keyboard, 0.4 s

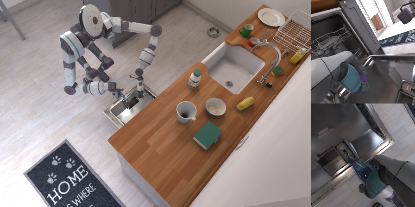R -288 2046 1273, 28 64 72, -30 77 -57, 11, tips 21 42 151, 30 80 153, 6 67 152. L -55 1953 1174, 7 95 -31, -18 31 93, 21, tips 24 -35 154, 30 -77 155, 6 -76 154. Base. Camera 2147, 5 87 49, 100 -5 0

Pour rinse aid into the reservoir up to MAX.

R> a2 f1 w1 x11 L> x15
